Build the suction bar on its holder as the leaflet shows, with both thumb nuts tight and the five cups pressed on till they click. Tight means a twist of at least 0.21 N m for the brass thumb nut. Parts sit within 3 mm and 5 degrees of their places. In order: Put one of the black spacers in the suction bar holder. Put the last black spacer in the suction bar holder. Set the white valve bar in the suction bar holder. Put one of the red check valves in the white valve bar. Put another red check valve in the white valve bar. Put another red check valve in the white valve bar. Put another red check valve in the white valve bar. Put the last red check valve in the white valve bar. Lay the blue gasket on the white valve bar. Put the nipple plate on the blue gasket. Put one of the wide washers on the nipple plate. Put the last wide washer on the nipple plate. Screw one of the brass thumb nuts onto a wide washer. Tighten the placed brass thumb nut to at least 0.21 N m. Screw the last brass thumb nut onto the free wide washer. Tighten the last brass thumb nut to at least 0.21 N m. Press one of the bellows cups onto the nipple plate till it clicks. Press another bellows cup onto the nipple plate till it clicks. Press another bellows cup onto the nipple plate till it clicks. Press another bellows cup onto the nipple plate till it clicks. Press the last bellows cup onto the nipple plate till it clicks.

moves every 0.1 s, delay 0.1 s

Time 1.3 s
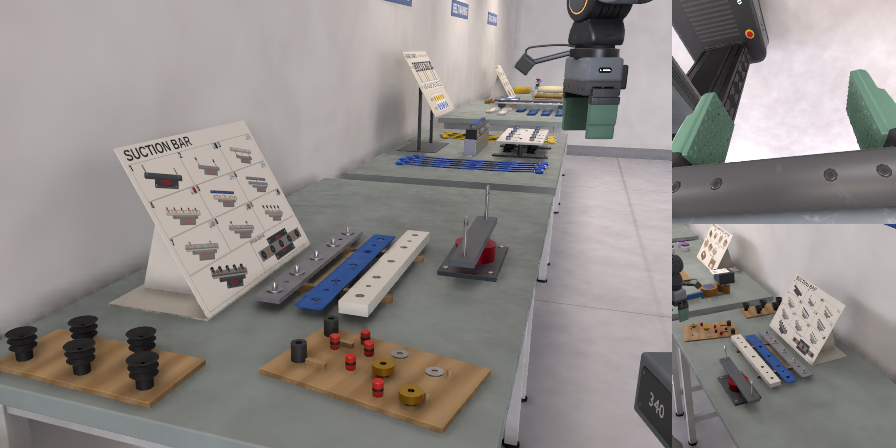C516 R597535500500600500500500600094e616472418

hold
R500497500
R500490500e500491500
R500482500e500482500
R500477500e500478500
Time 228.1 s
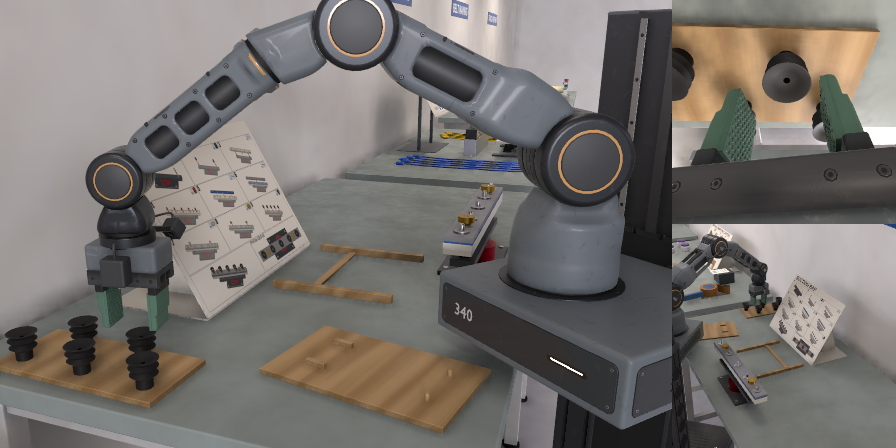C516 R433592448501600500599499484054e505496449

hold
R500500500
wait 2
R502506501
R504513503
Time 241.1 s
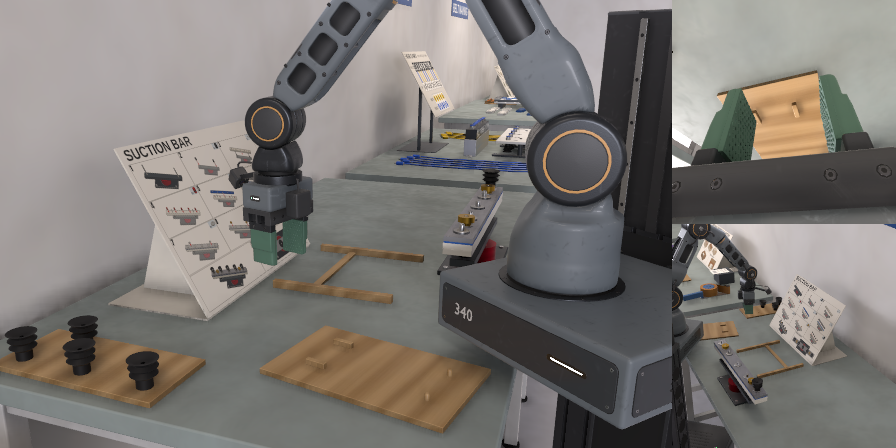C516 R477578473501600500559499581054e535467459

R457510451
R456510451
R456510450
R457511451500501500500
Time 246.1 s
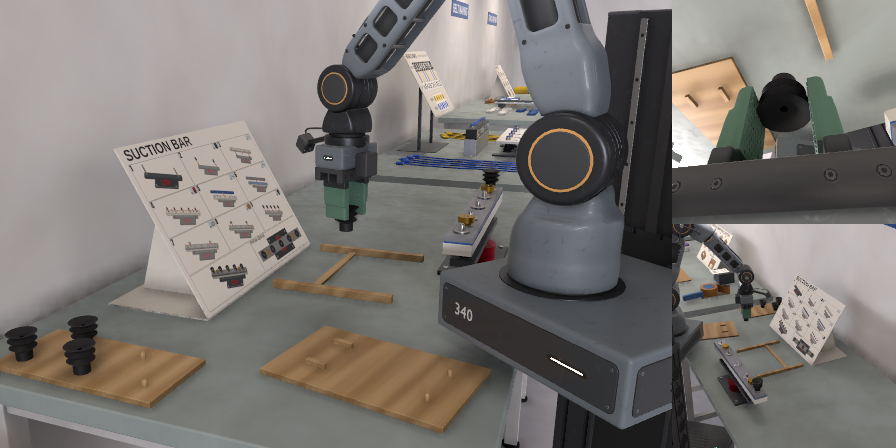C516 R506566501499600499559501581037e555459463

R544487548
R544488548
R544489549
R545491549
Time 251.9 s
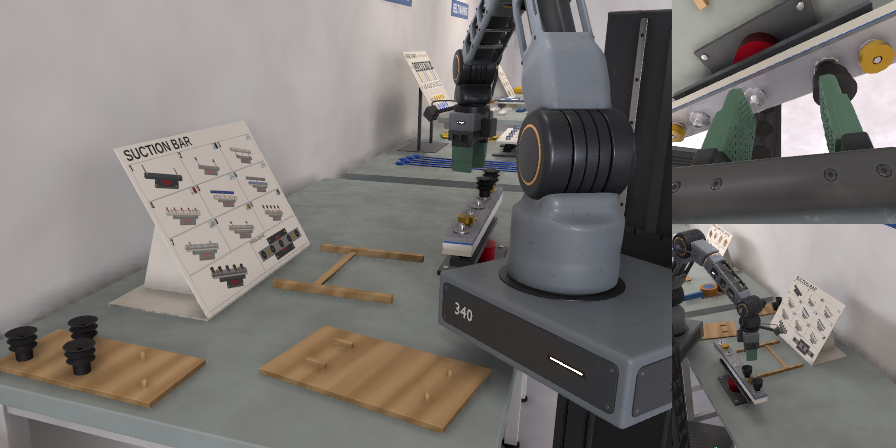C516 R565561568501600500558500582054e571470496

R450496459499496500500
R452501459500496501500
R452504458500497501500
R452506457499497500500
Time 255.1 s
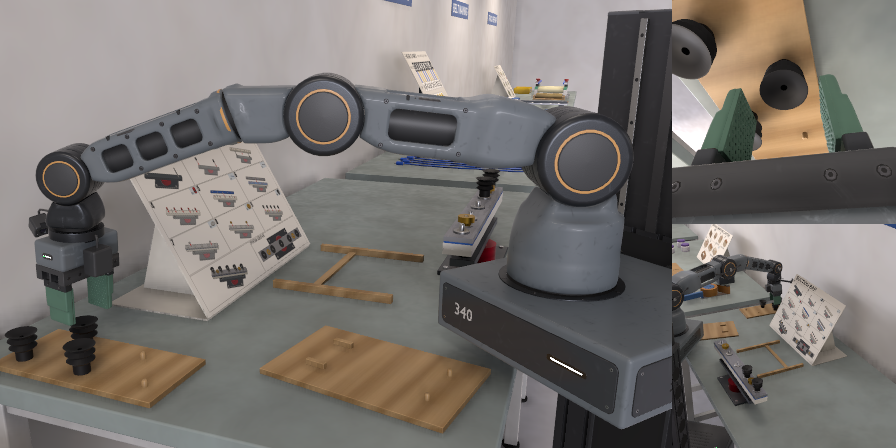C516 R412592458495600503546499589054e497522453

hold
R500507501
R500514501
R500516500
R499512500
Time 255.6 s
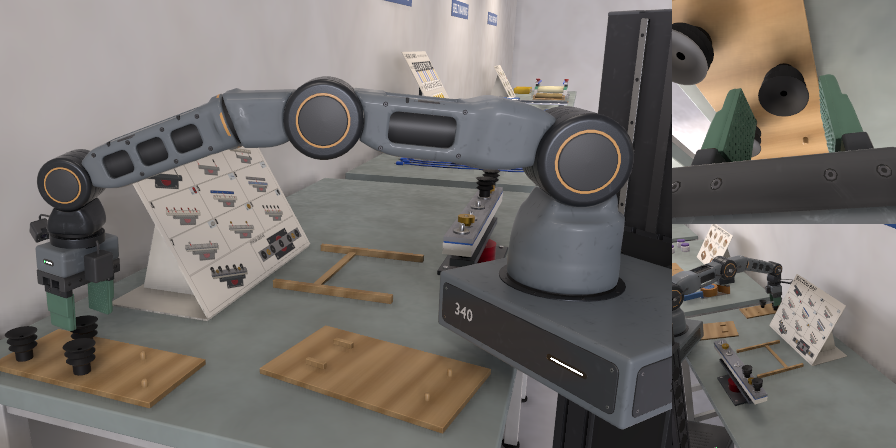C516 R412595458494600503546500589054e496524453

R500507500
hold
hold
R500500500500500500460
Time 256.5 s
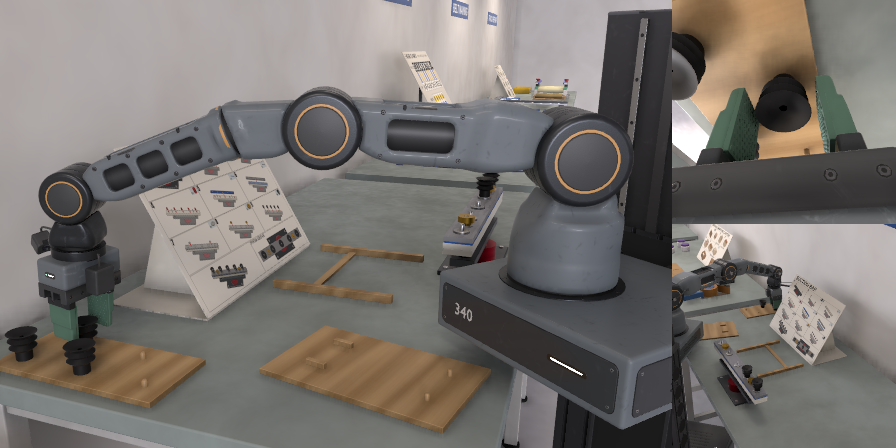C516 R412599458494600503546500589044e496526453

R500500500500500500490
R500500500500500500490
R500500500500500500490
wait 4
R500488500
R501475501
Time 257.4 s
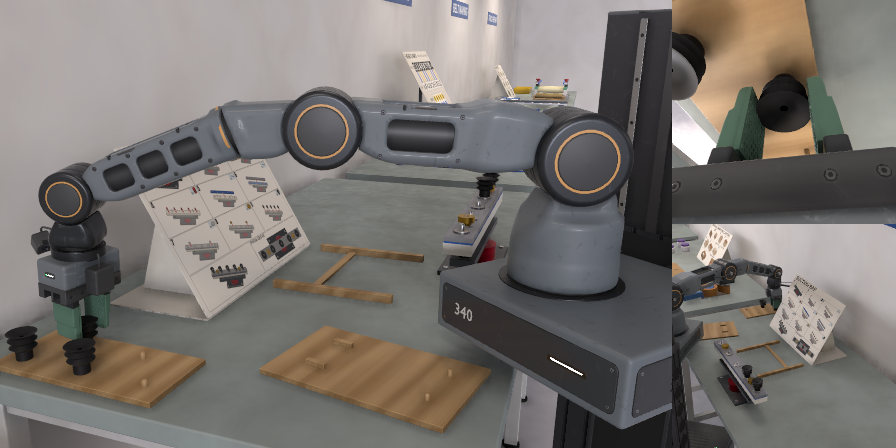C516 R412599458494600503546500589037e496526453

R508467505
R518467511
R532474520
R543483526
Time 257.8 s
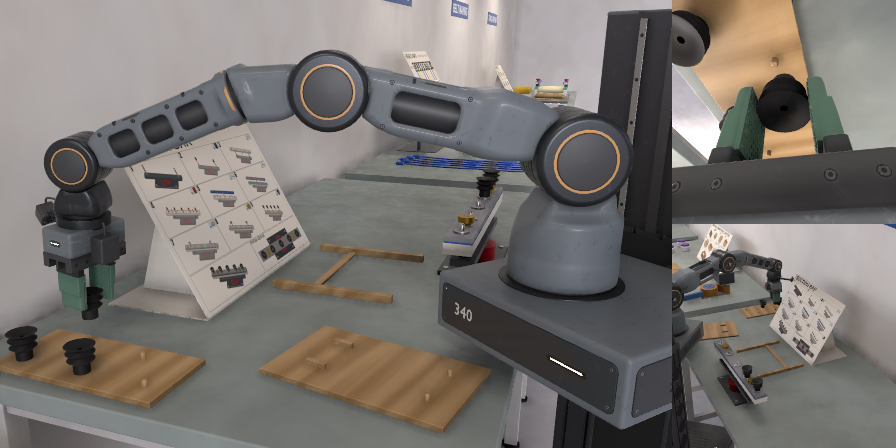C516 R415587461494600503546500589037e499512454

R550487530
R553488532
R555487533
R555487534
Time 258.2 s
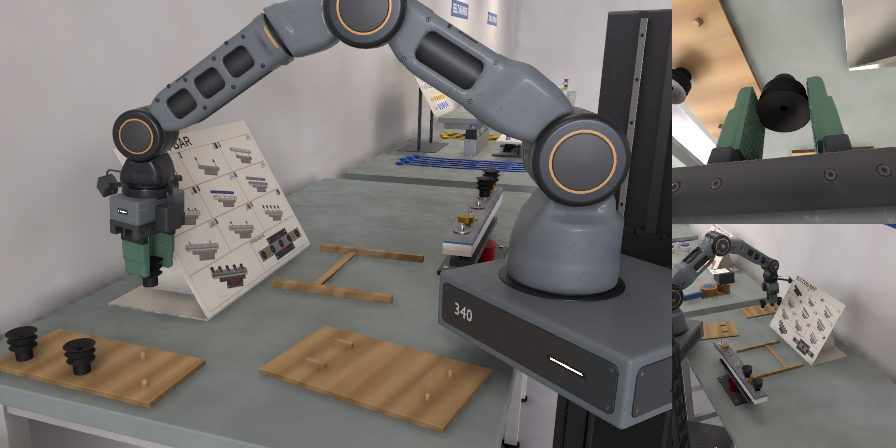C516 R435580473494600503546500589037e511488460

R555487533
R555487534
R555487534
R554487534
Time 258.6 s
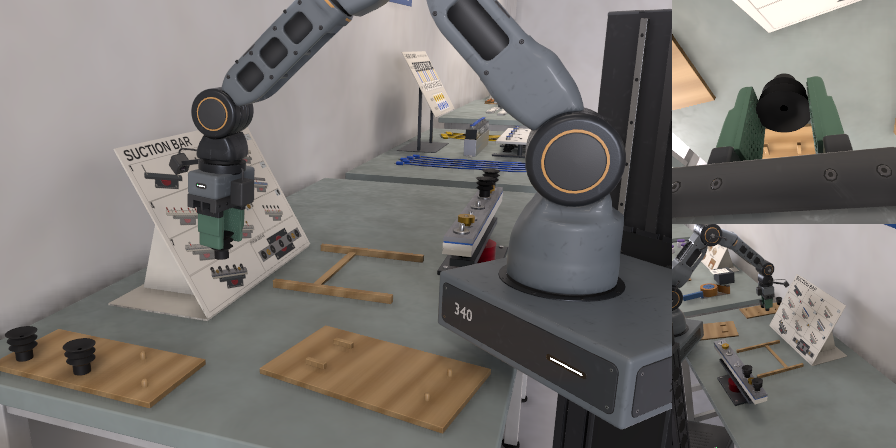C516 R459574488494600503546500589037e527473465

R554486534
R555485534
R554486533
R554486533
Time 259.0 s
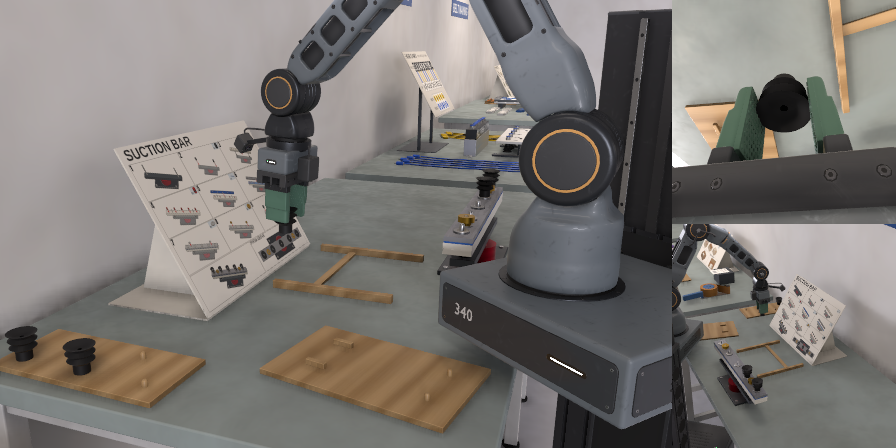C516 R483568502494600503546500589037e543464468

R555486535
R555487535
R554489534
R555490535
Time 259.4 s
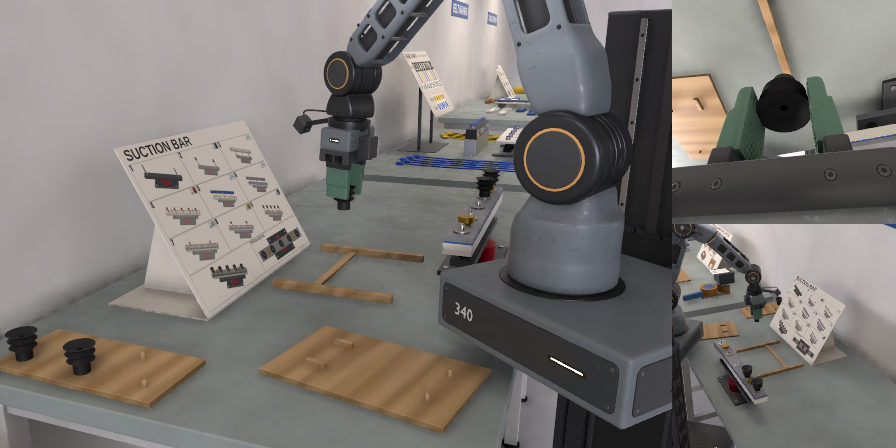C516 R506562516494600503546501589037e557460467

R555492535
R555494535
R556496536
R556498536
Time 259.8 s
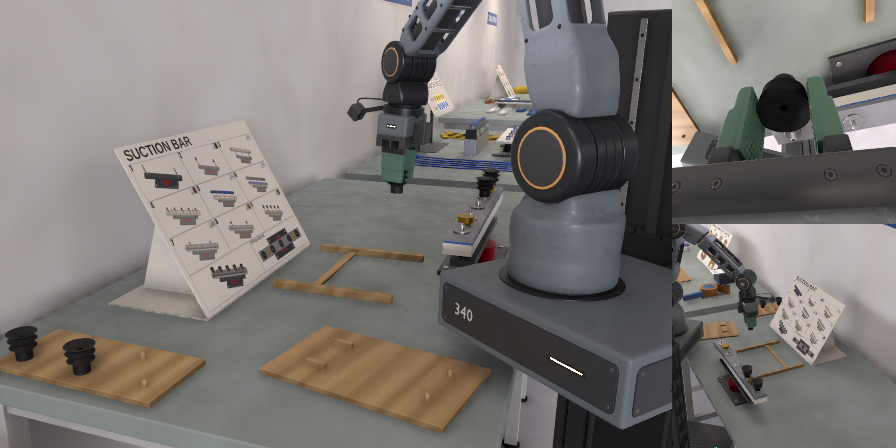C516 R530558531494600503546501589037e565458468

R557500536
R557501536
R553504534500499499500
R548507531
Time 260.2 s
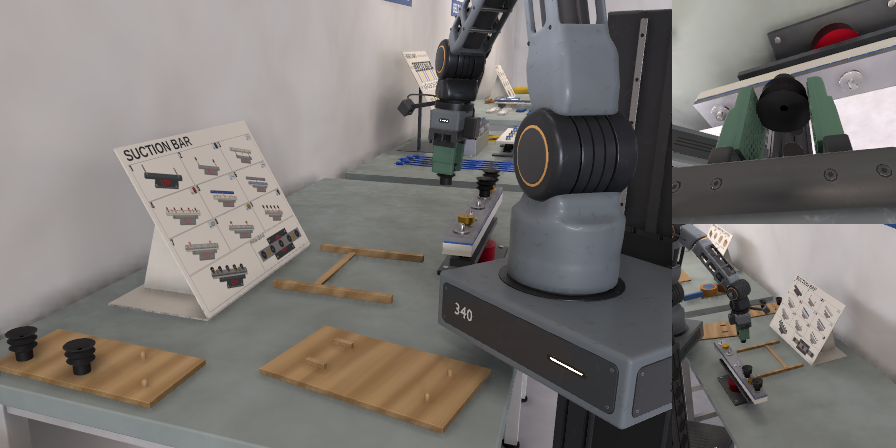C516 R554558546493600503546501589037e570460475

R535512522
R518517512
R505514505
R501506502
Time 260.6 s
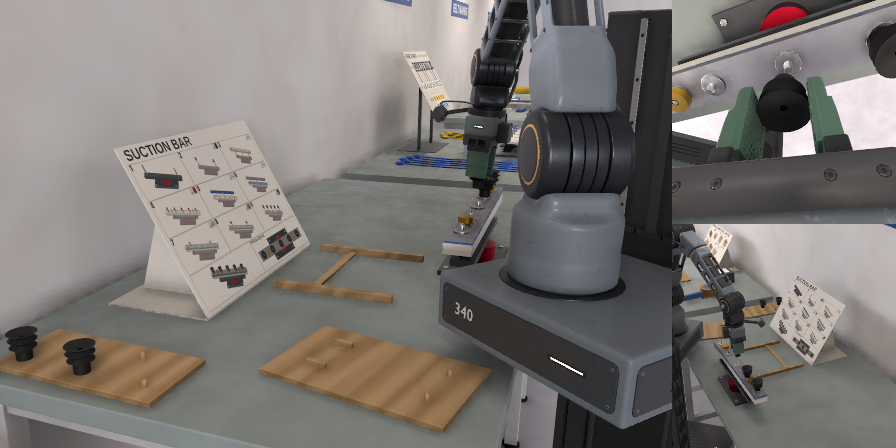C516 R569563554494600502545501589037e573463484

hold
hold
hold
R500501501
R500503500
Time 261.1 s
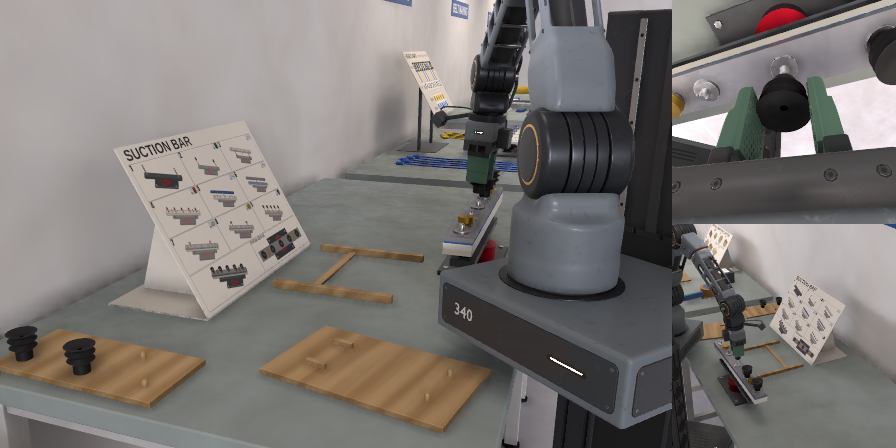C516 R569565555494600503545500589037e573464485

R500505500
R500506500
R500506500
R500506500
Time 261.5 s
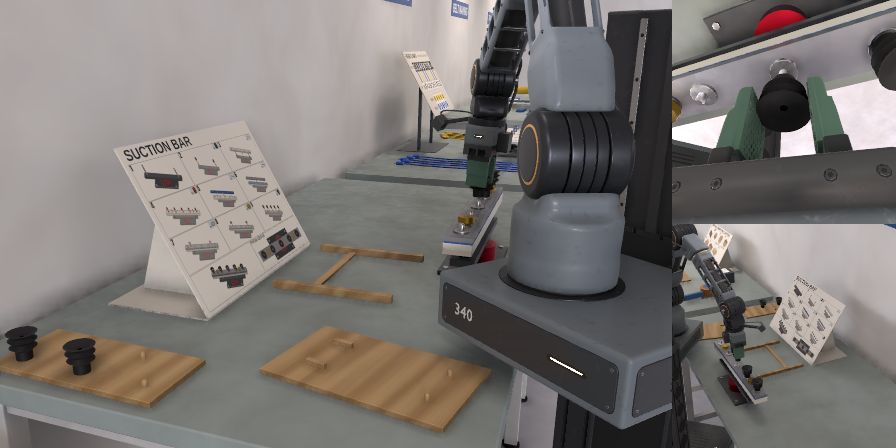C516 R569567555494600503545500589037e573465486

R500506500
R500505500
R500505500
R500506500
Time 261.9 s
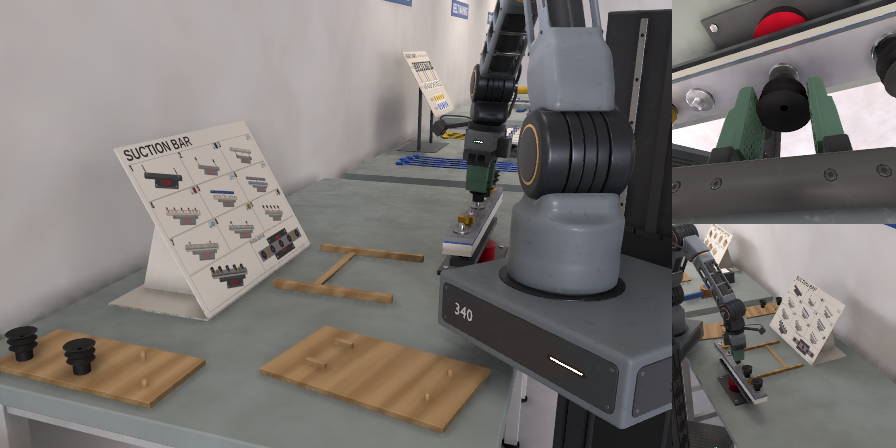C516 R569569555494600502545500589037e573465488

R500507500
R500506500
R500506500
R500506500
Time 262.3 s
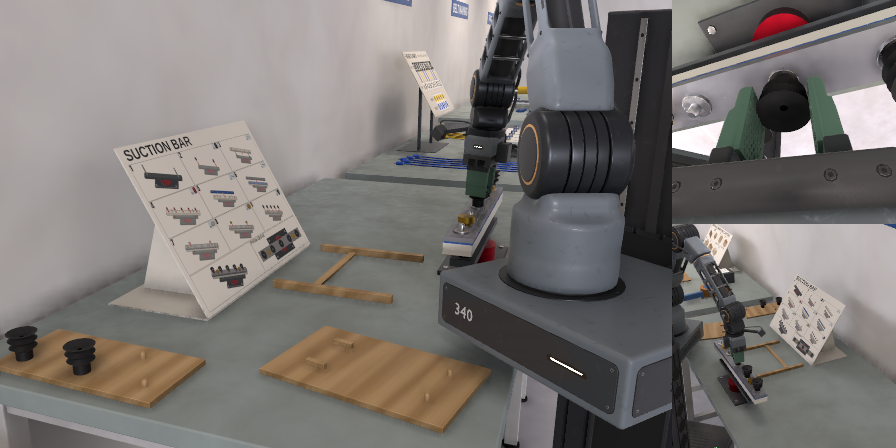C516 R569571555494600503545500589037e573466489

R500506501
R500500501
hold
hold
hold
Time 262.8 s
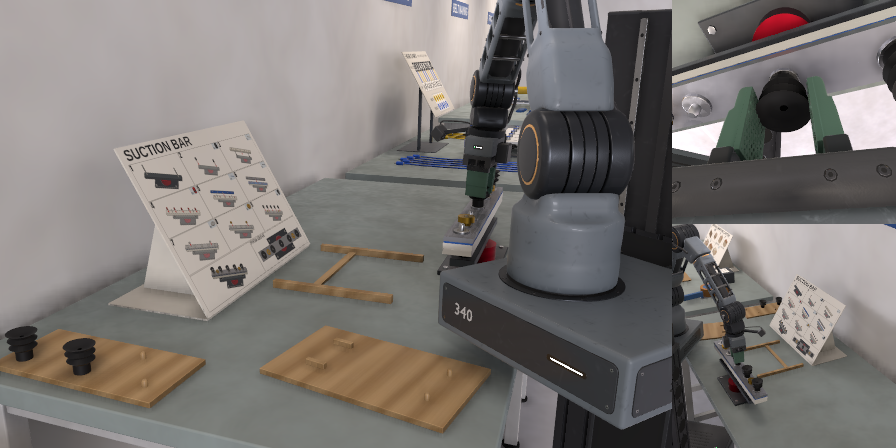C516 R569572555494600503545500589037e573466489

hold
hold
hold
R500499501
hold
hold
R500499501500500500514
R500499501500500500513
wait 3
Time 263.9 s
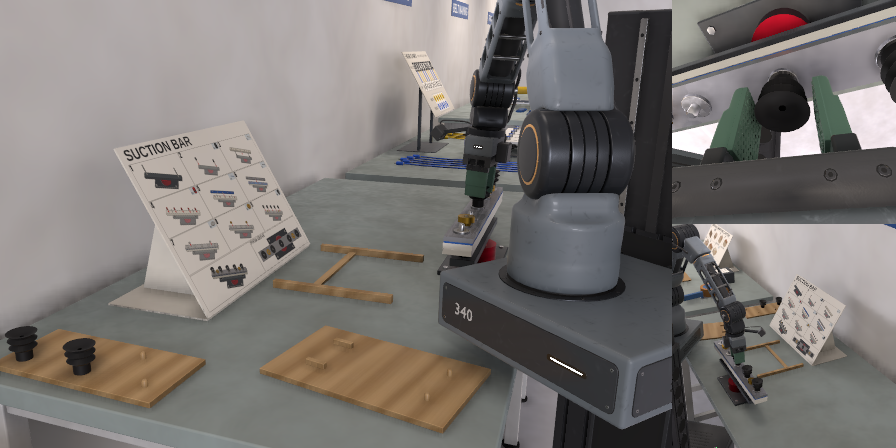C516 R569571555494600503545500589048e573466489

hold
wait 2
R498488498
R494477495500500500504
R478479483
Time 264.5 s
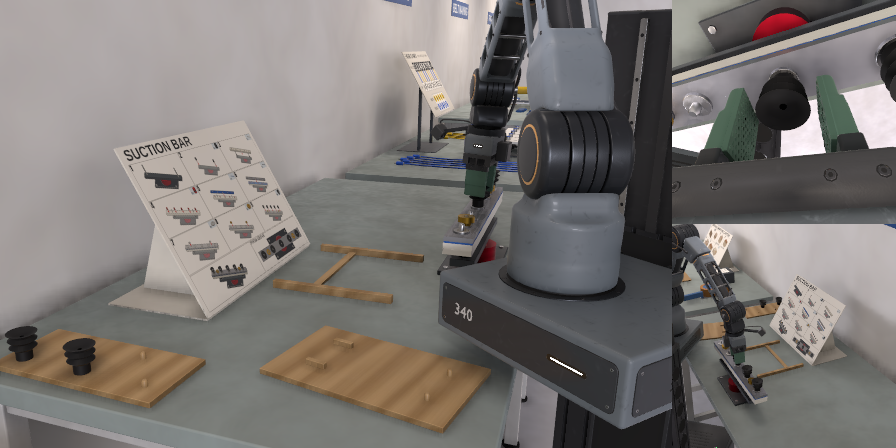C516 R569570555494600503545500589050e573465488

R462489471
R452495465
R450499462499500499500
R448501461
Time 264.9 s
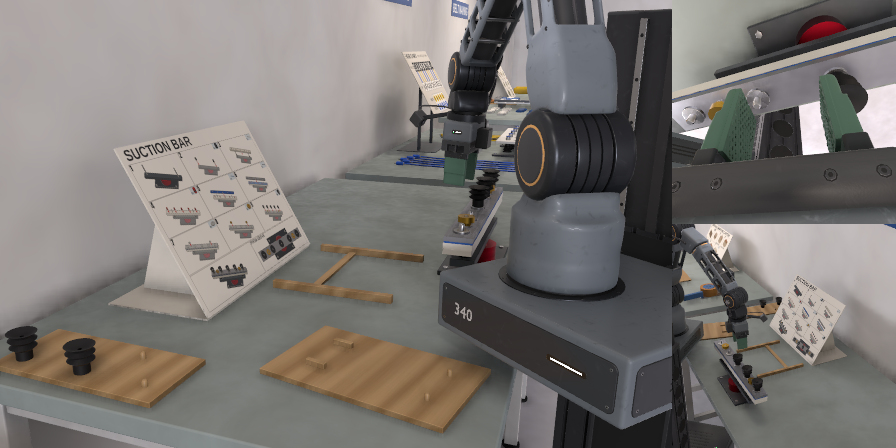C516 R555563544495600503545500589054e569461477

R448502461
R448502460
R448504460499500500500
R448505461
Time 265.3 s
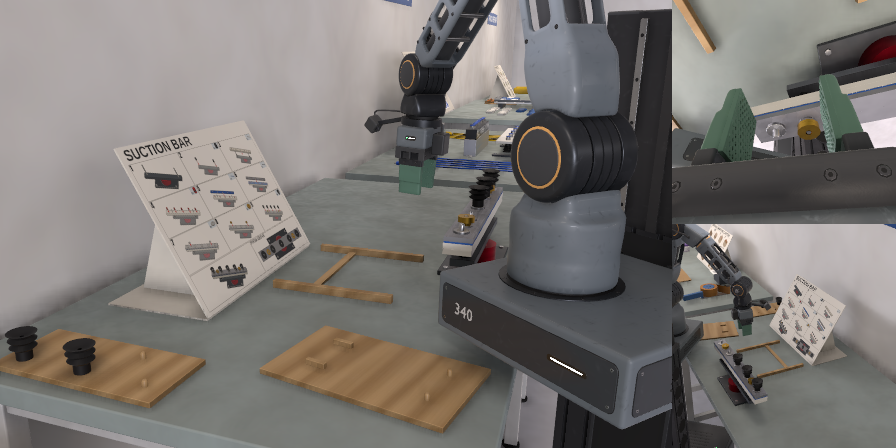C516 R533564528496600502546500589054e565459469

R449507462
R448507461500500500500
R447508461
R448510461499500500500
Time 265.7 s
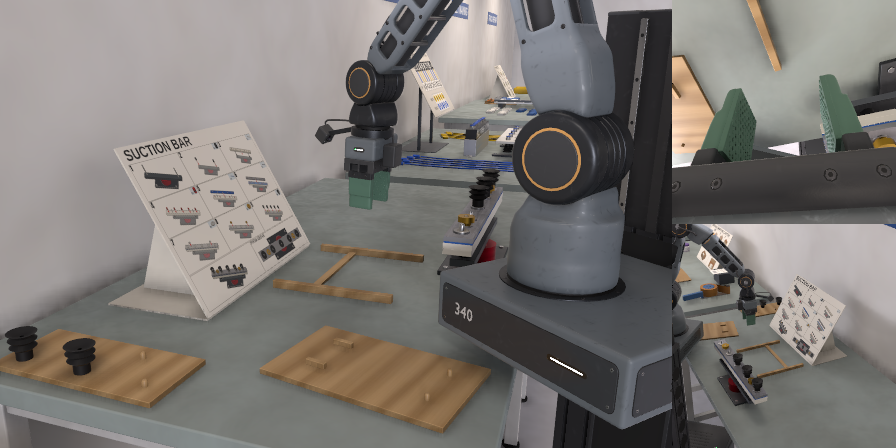C516 R511566511497600503546499589054e558459466

R449511462
R449511461499500500500
R448511461499500500500
R448511461
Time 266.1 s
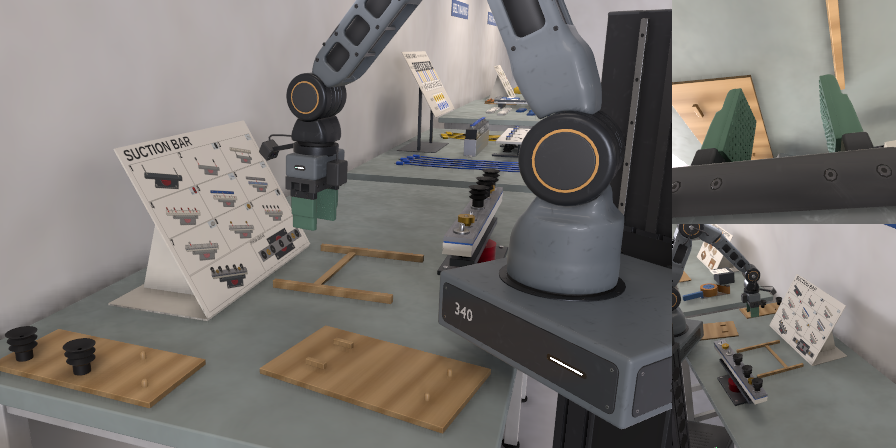C516 R489571494498600502546499589054e545463465

R448511461499500500500
R448511461
R449511462
R449511461499500500500
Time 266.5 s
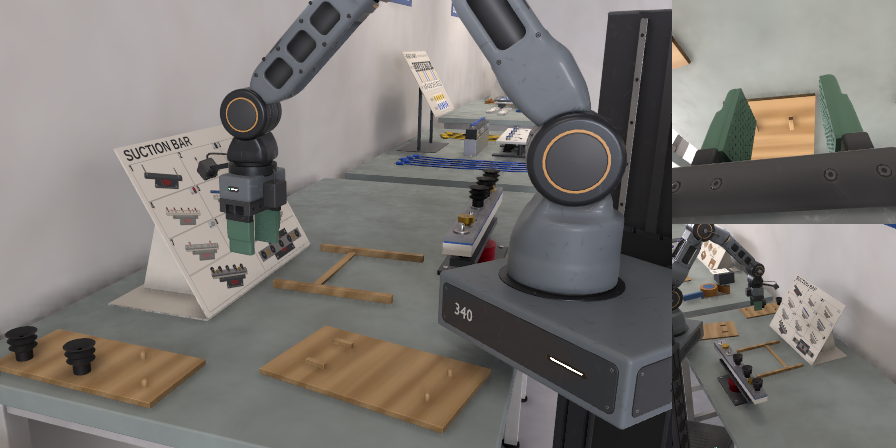C516 R467575478499600502546499589054e530470461

R449511461
R448512462
R448512462
R448512461499500500500
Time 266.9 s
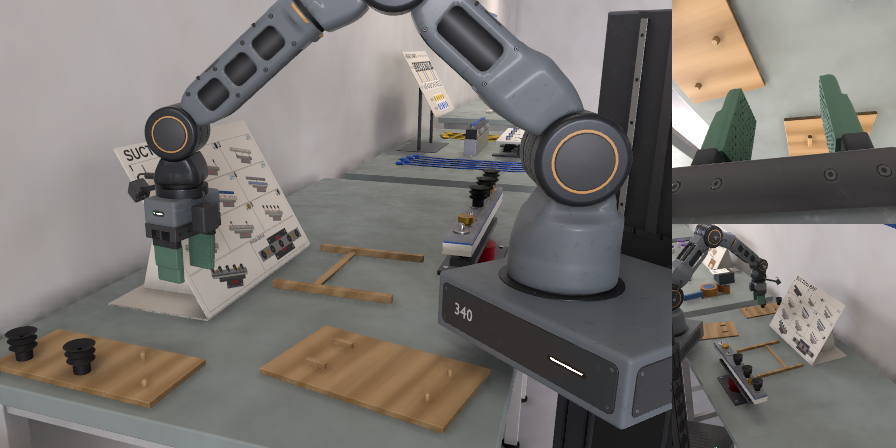C516 R445580461500600501546499589054e516482455

R449512461
R453515465
R459518469
R475520481500500500500
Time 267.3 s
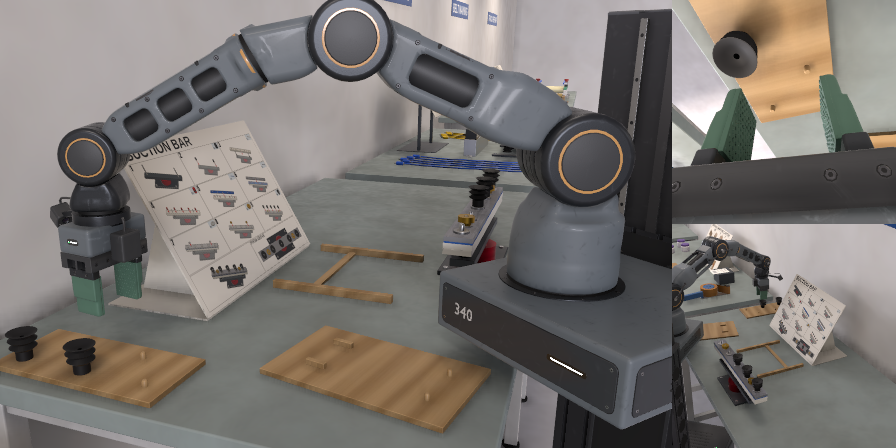C516 R424585445501600501546499589054e502503447

R489520492
R496513498
hold
hold
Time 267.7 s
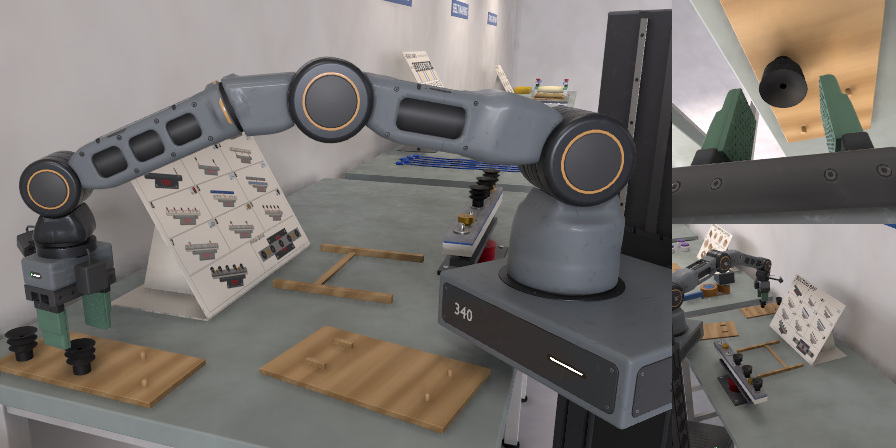C516 R417592440501600501546499589054e498517445

hold
R500507501
R500514501
R501516500
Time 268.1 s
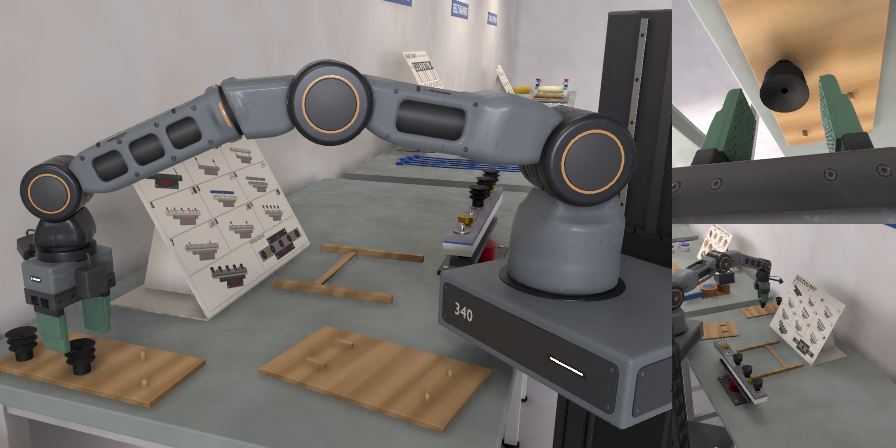C516 R417594440501600501546499589054e498518445

R501512500
R500507500
hold
hold
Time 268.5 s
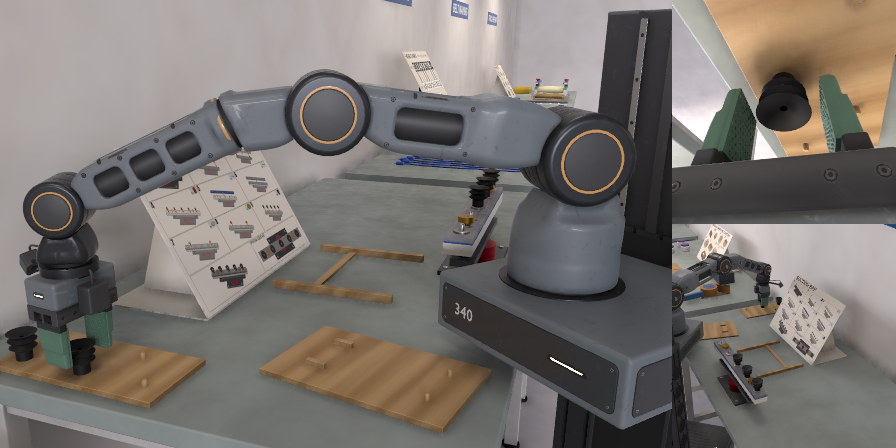C516 R417599440501600501546499589054e497521445

R500500500500500500460
R500500500500500500460
R500500500500500500460
hold
R500500500500500500460
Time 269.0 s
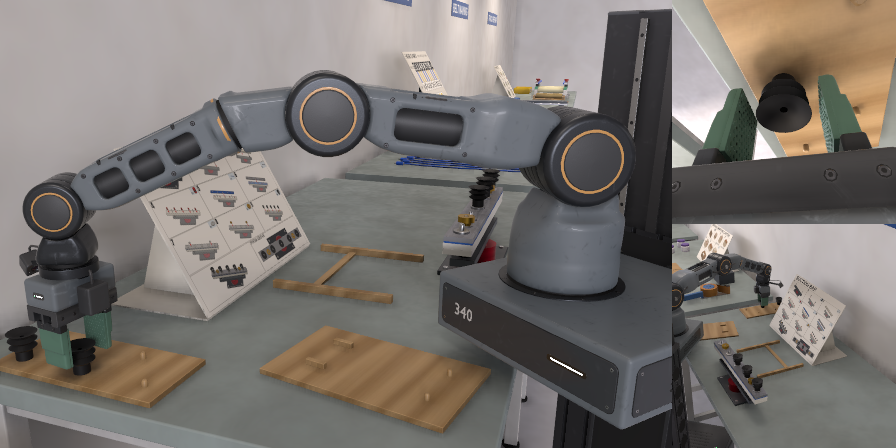C516 R417599440501600501546499589048e497521445

R500500500500500500460
R500500500500500500490
R500500500500500500490
R500500500500500500490
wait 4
R500488500
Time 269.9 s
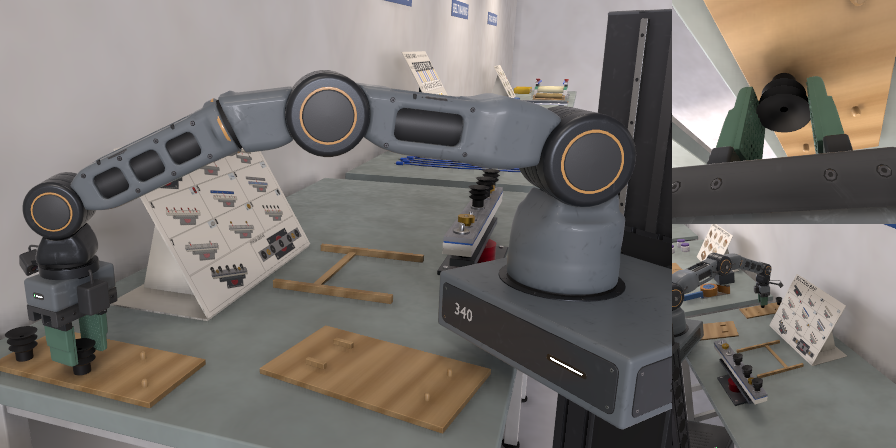C516 R417599440501600501546499589037e497521445

R502475501
R509467506
R519466512
R533473522
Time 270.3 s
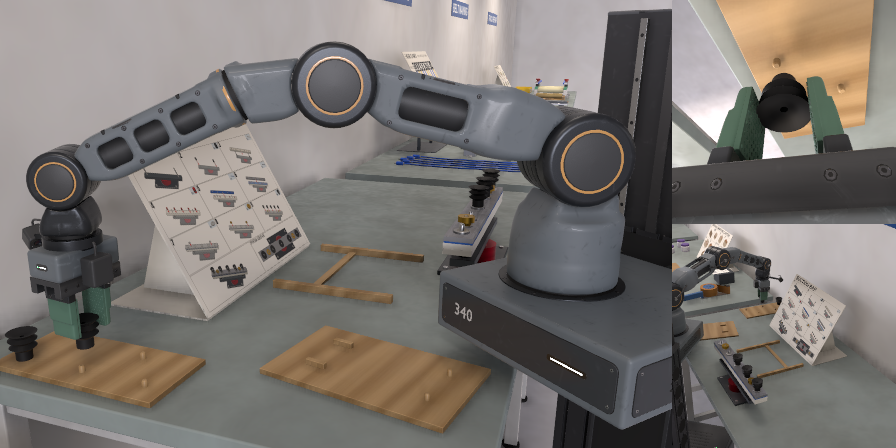C516 R420588442500600501546499589037e499512445

R546481530
R552486534
R553486535
R553486535
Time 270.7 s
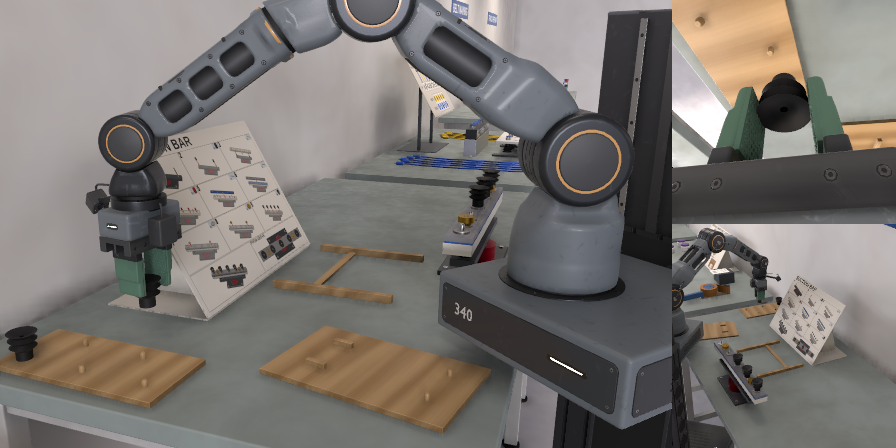C516 R439580454500600500546500589037e510489451

R554486536
R553485537
R552485537
R552485537
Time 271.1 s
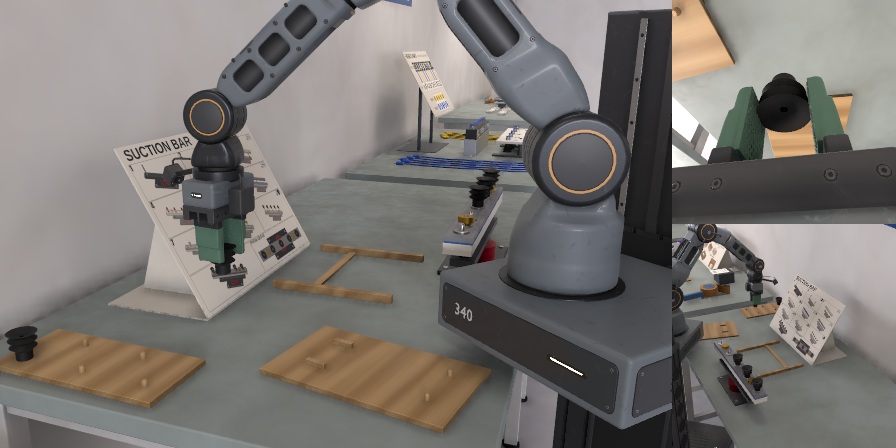C516 R462574470500600500546500589037e526472457

R552485537
R551485537500501499500
R551484538
R551484538
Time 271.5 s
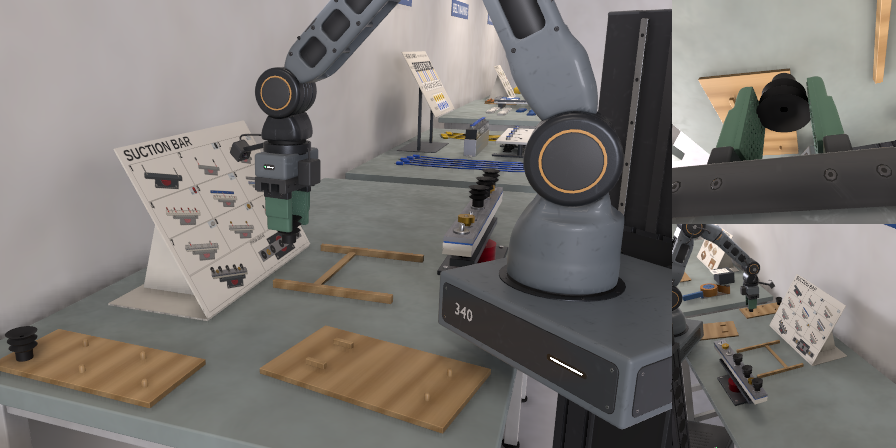C516 R485567486500600500547500588037e543463461

R551485538
R552487538
R554489538
R555491537
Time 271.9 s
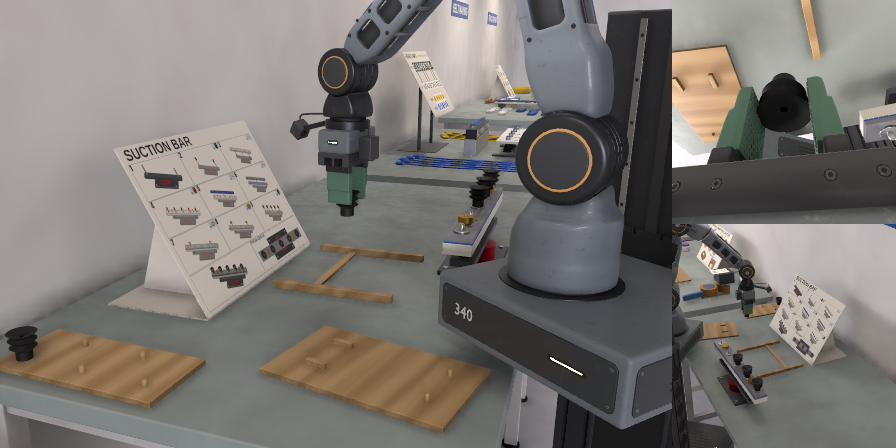C516 R507561502500600500547500588037e559458461

R555492536
R555495535
R557497535
R558499535
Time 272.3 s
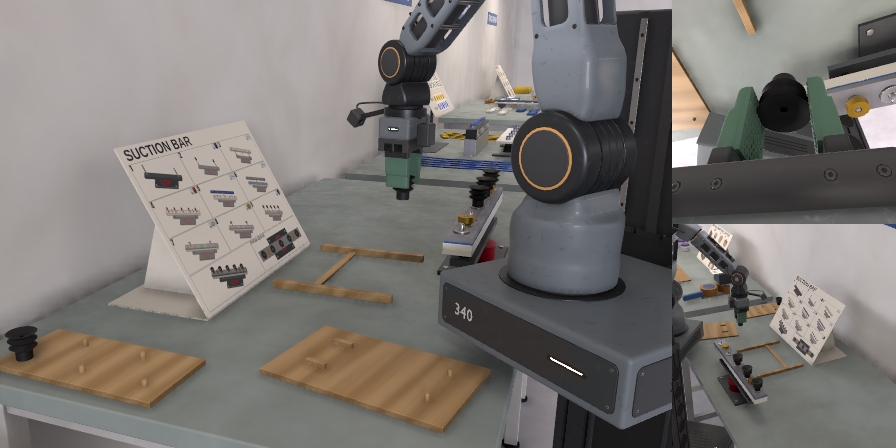C516 R531558517500600500547501588037e567457460

R557501533
R554504532
R548507529
R533513520
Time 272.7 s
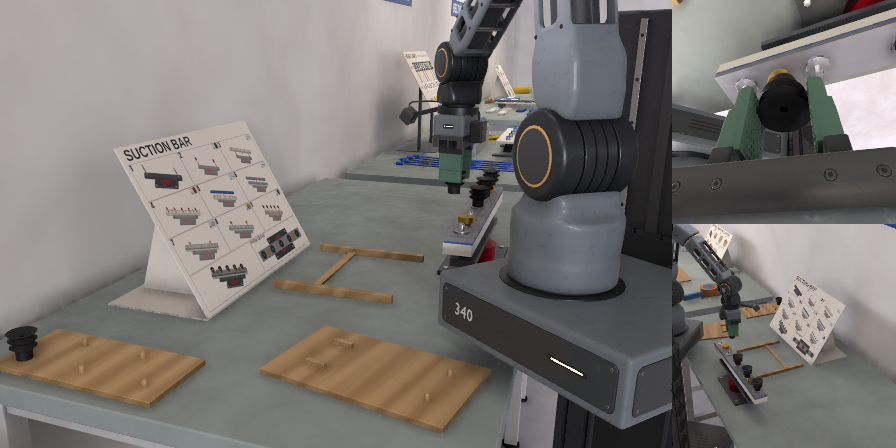C516 R555559530500600499547501588037e570457464

R516517510
R504512504
R501505501500500500500
R500501500
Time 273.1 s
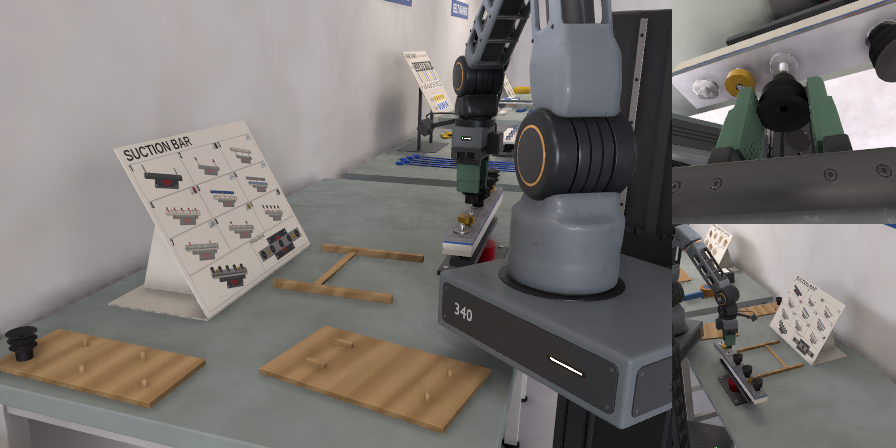C516 R561565534500600500547500588037e571459470

hold
hold
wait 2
R500502501
R500504501
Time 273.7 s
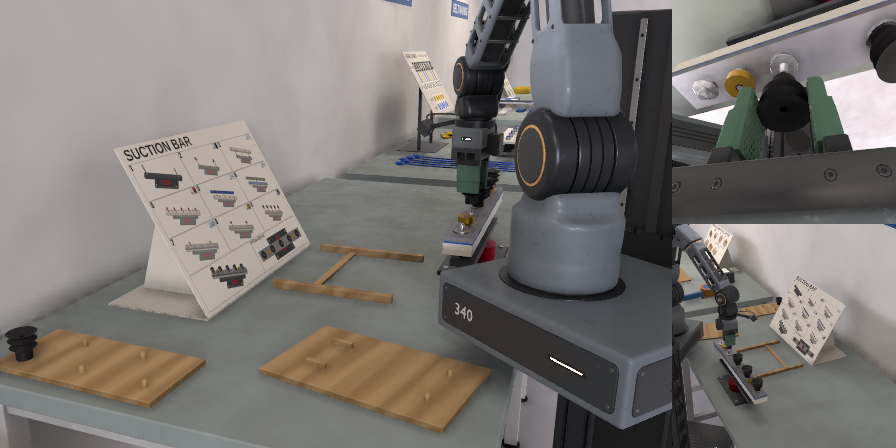C516 R561565534500600499547500588037e571459471

R500505500
R500506500
R500506500
R500505500
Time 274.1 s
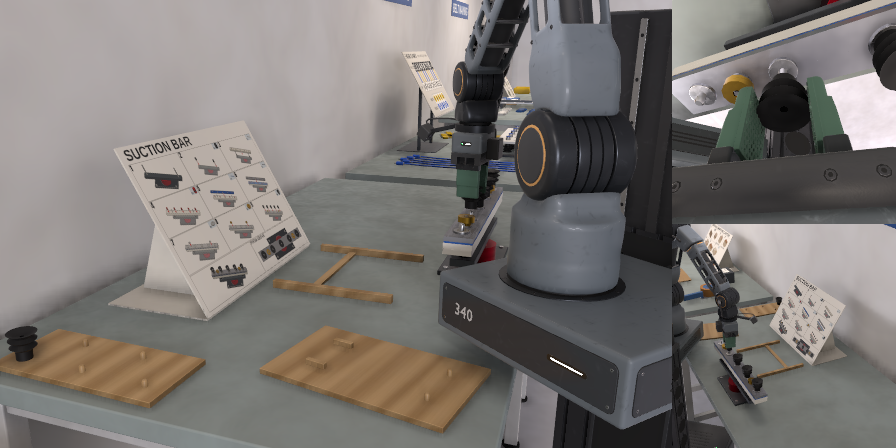C516 R561567534500600500547500588037e571459472

R500505500
R500506500
R500506500
R500506500
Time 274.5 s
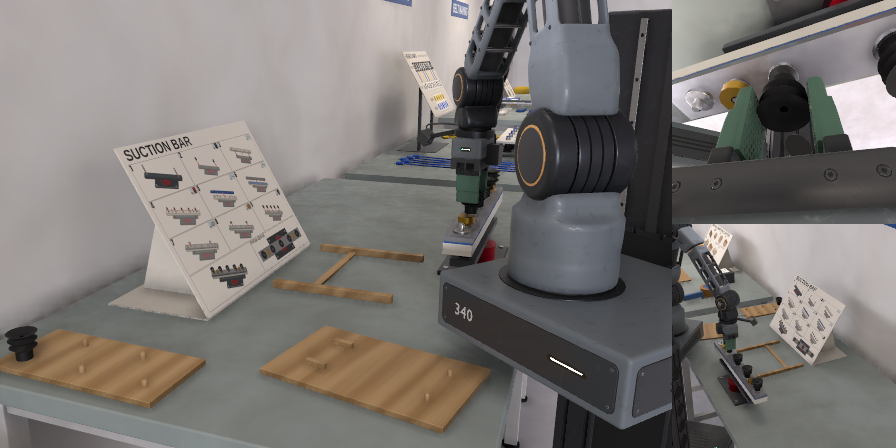C516 R561570534500600499547501588037e570460474

R500505500
R500506500
R500506500
hold
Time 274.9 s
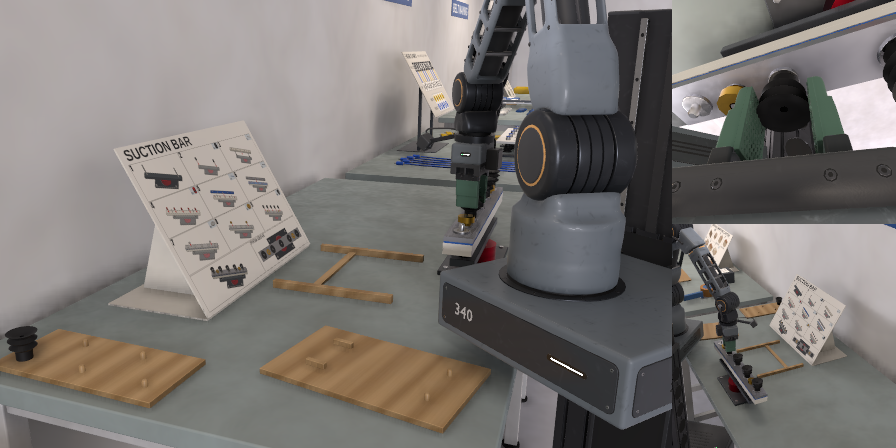C516 R561571534500600500547500588037e570460476

R500500501
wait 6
R500499501
hold
hold
R500500500
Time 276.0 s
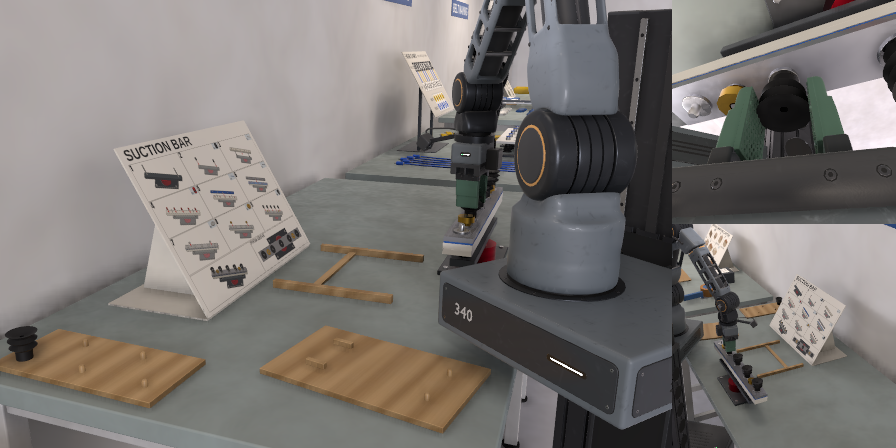C516 R561571534500600500547500588037e570460475

hold
hold
hold
R500500500500500500515
R500500500500500500513
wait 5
